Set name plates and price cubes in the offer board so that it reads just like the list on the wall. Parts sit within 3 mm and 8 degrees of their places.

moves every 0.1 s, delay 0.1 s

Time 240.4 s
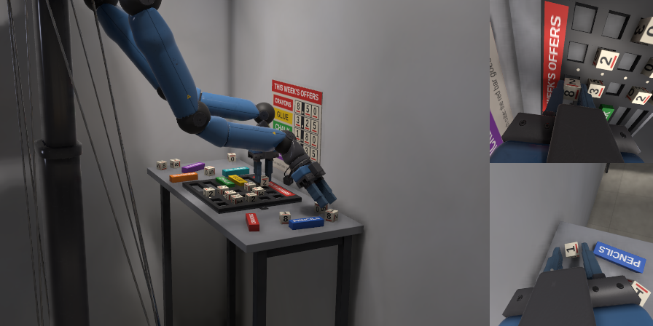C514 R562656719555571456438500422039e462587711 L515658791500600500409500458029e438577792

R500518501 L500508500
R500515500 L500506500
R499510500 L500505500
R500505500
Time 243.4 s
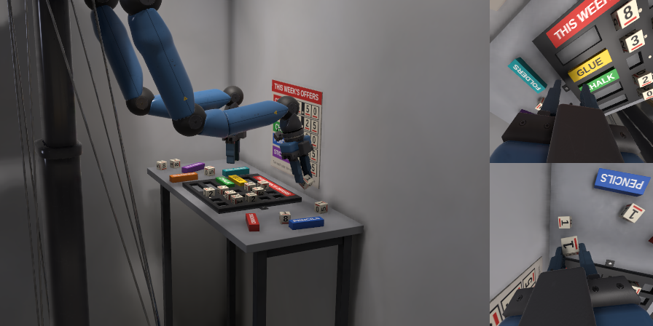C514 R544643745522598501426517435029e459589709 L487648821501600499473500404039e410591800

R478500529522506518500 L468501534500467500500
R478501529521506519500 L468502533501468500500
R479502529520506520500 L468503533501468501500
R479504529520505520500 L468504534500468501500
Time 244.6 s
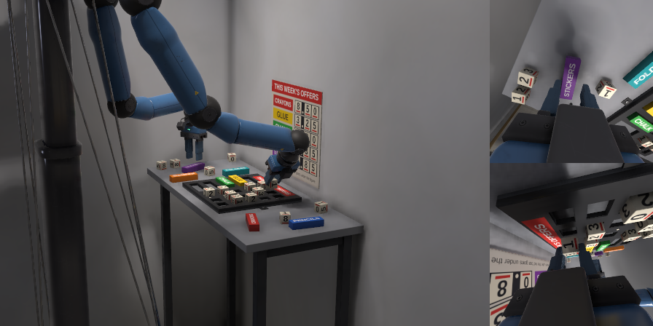C514 R521655777471571564409500458029e470584711 L451657860501600499578499437039e395594804

hold
hold
R500503499 L500504500501499500500
R500506499 L499508500
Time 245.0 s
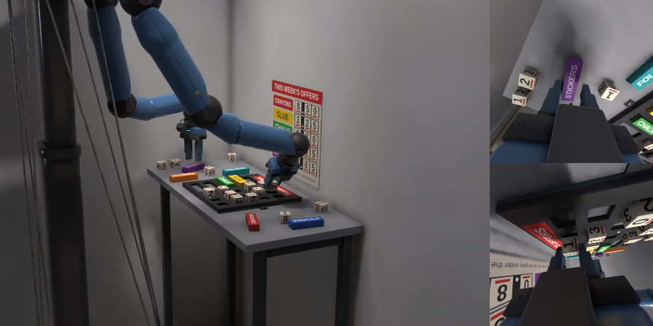C514 R521655777471571564409500458029e470584711 L451657861500600500577499437039e395594804

R500508500 L499512499
R500508500 L500514499
R500507500 L500512500
R500505500 L500508500
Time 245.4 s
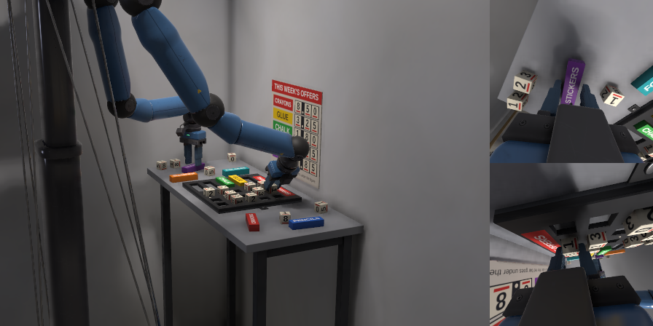C514 R521659777471571564409500458029e472583712 L451662861500600500578500437039e395594804

R500503500
hold
hold
L500500500
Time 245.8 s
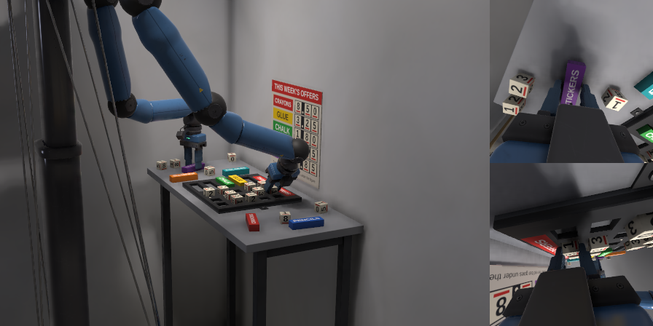C514 R521660777471571564409500458029e473582713 L451664861500600500578500437039e395594804

R500500499500500501510 L500500500500500501485
hold
R500500500
hold
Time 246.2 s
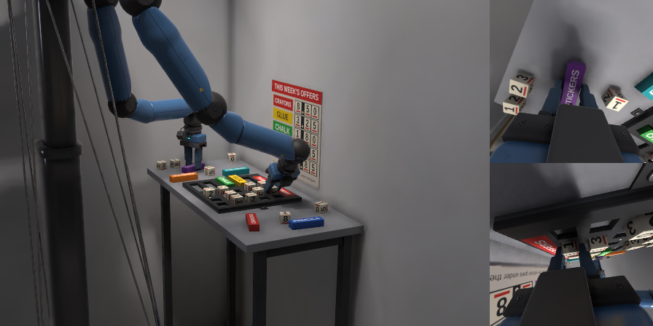C514 R521660777470570564409499458029e473582713 L451664861500600500578501437030e395594804

hold
hold
R500499500 L500498500
R500494500 L500492500
R500487500 L500485499
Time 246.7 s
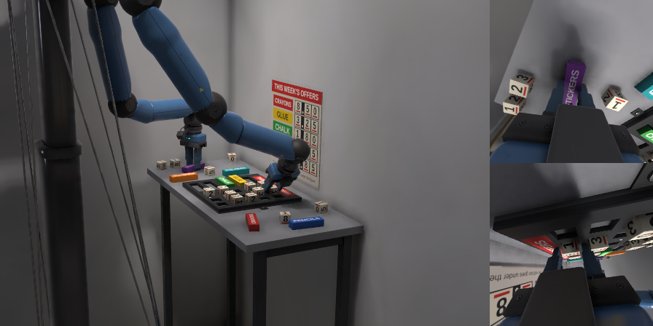C514 R521660777470570564409500458039e473582713 L451664861500600500578501437029e395594804

R501480498 L500475497
R503476495499501500500 L500469492500502500500
R509480489496506500500 L502472481500511500500
R515488483494513500500 L504478469500521500500
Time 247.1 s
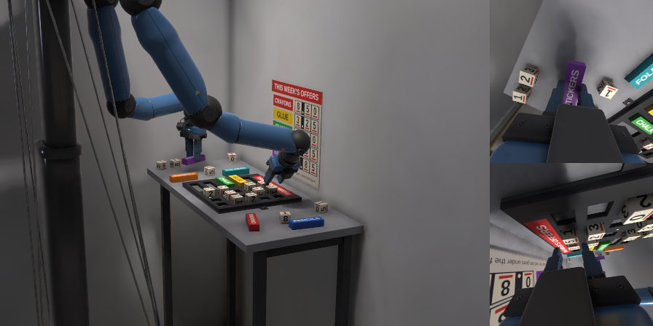C514 R522652776471571564409499459039e469584711 L451654859500600501577501436029e394594803

R518493479493518500500 L505484463500529500500
R520495477492522499500 L506489461499534500500
R520496477492525499500 L506493460499537501500
R520498478493526498500 L505495461500538500500
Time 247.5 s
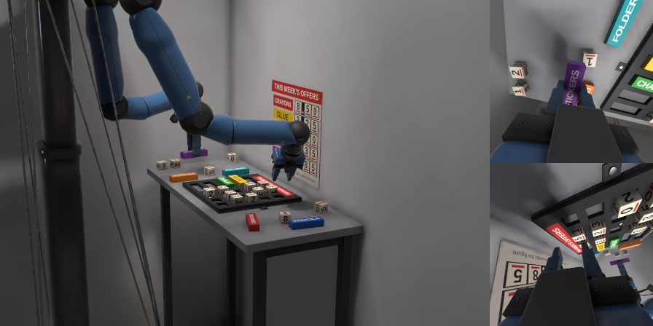C514 R530648767487578561401497484039e463588706 L453647844500600501545501411029e389595796

R520499478495526498500 L505497462500538500500
R519499478497527498500 L505498462499538500500
R519500478499527497500 L505500462499538500500
R520501478501527496500 L506501462500538500500
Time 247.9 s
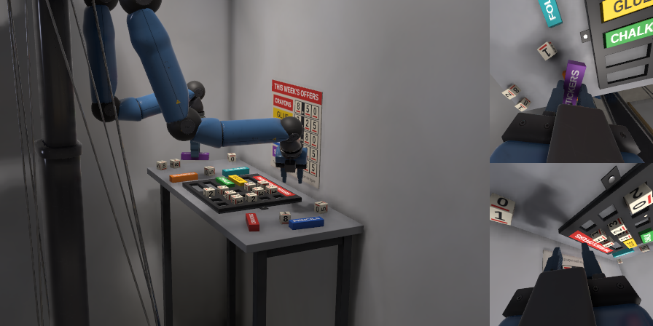C514 R538648757513583555403499524039e455591702 L455645827500600501488501401029e383595792

R520502478503526496500 L506502461500538500500
R519503478504526496500 L506504461499537500500
R520504478505525495500 L505507461499536500500
R520506478506523495500 L505510461499535500500
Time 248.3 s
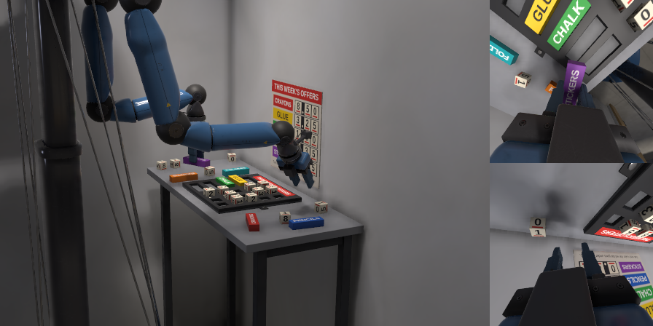C514 R547648747538579548420502561039e448593700 L457646810500600501436501423029e380595792

R518508480507519495500 L505515464499528500500
R515509483506515496500 L505520469499518500500
R511511487503509498500 L503522482499509500500
R507511492501504499500 L501520494
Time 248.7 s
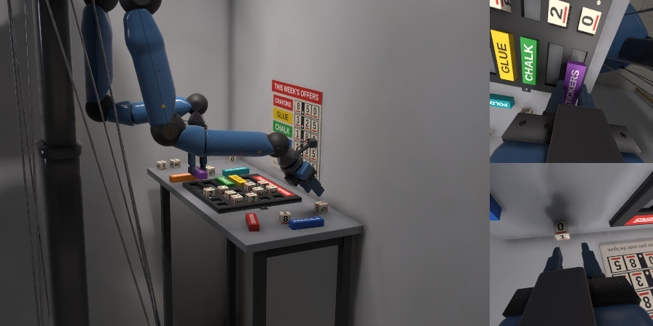C514 R555652738556572541442500581039e445594698 L459653794500600501410500456029e379595793

R503507496 L500512500
hold
hold
hold
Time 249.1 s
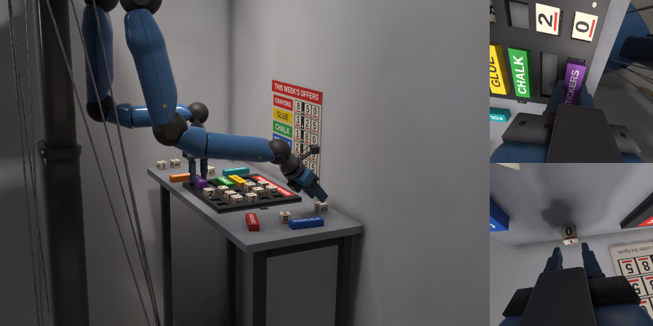C514 R557655736558571539445499583039e446593698 L460658792500600500409500459029e379595793

hold
R500500500
R500503501 L500501499
R500507502500500499500 L501504498500499500500
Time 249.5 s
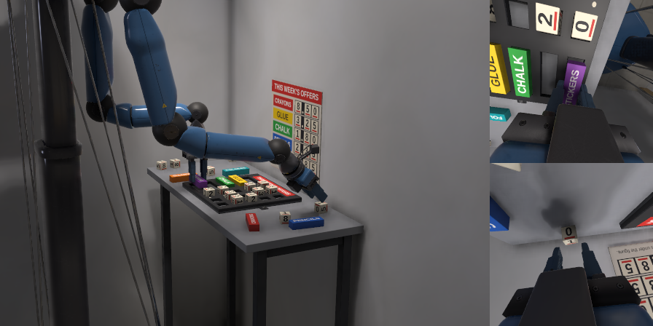C514 R556655736558571539445499583039e446593698 L459658792500600500409500459029e379595793

R500512502 L501507498
R500517501 L500508499
R500517500 L500508500
R500513500 L500506500
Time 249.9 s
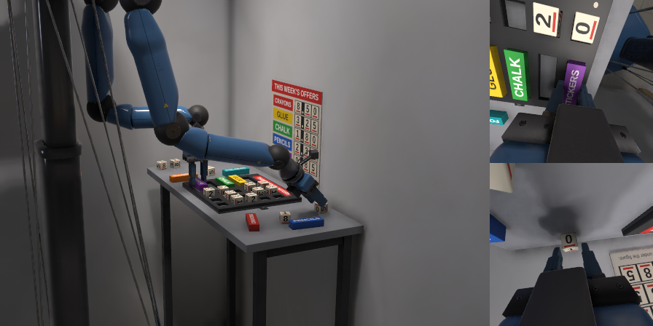C514 R556660737559570539445500583039e448593699 L460661792500600500409500458029e380595793

R500508499 L500504500
hold
hold
hold
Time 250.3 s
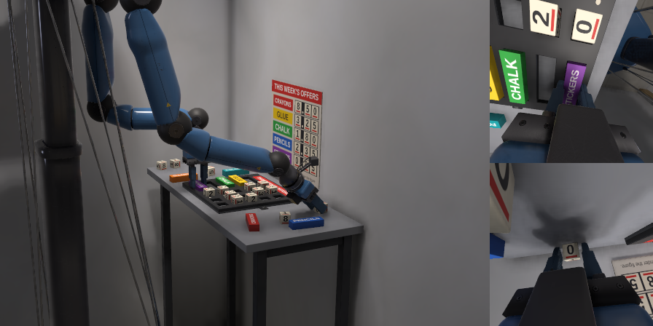C514 R557664736559570539445500583039e449593699 L460663792500600500409500458029e380595793

hold
R500500500500500500485 L500500500500500500510
hold
hold
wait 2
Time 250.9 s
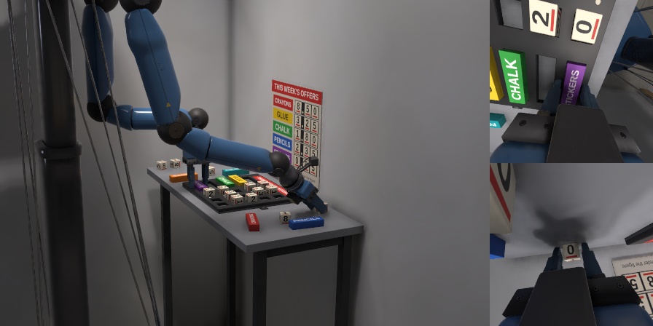C514 R557664736559570539445500583032e449593699 L460663792500600500409500458039e380595793

hold
R499496500 L500497500
R500489500 L500492499
R499481501 L500486499
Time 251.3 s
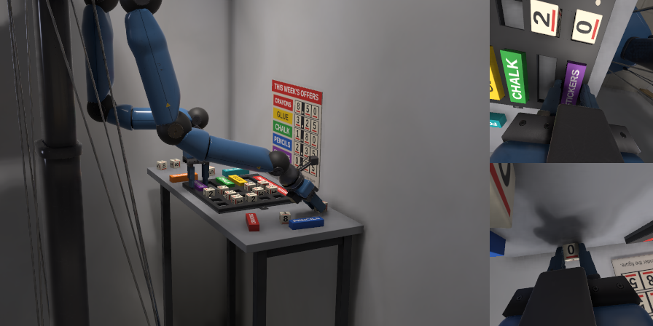C514 R556663736559571539445500583029e449593699 L460662792500600500409500458039e380595793

R498472502 L499481500
R495471504496496497500 L497478505501500501500
R490476508488487492500 L493478512502499501500
R487483511481479487500 L488481521504498503500
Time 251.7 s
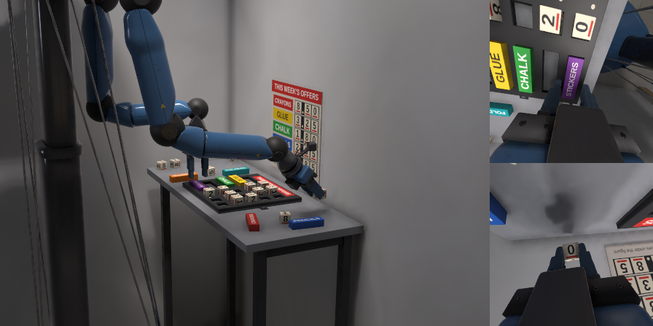C514 R555652738559571539441506580029e444594698 L459653793500600501409500458039e379595793

R487488512477474485500 L484485528506498506500
R487491512475472484500 L483489532509497509500
R488494512474471483500 L481492535512496510500
R488495512474471483500 L481494536513495510500
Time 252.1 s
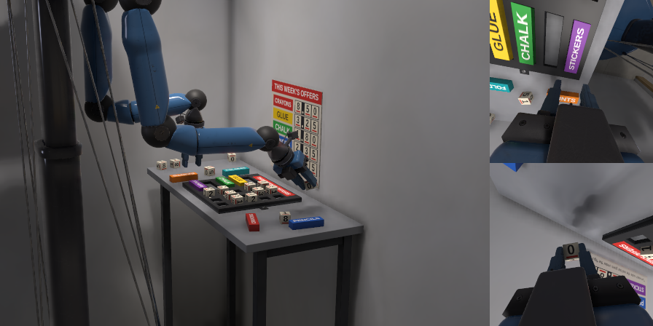C514 R549647743560571537421545542029e439594698 L452647806490599512411497454039e378595792

R488496511474470483500 L480496536513495511500
R488496512473470483500 L480497536514496511500
R488497512473471484500 L480498536515496511500
R487497512473471484500 L480499537515496510500
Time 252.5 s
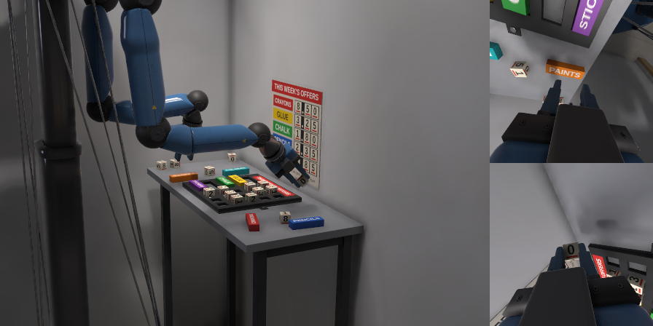C514 R544645748562570535431570483029e435595697 L444646822474592530416493447039e380595792

R487498513473470484500 L480500536515496510500
R487499514472470485500 L480501536515496510500
R487500514472470485500 L481501536515496510500
R487501514473471485500 L481502536515497509500
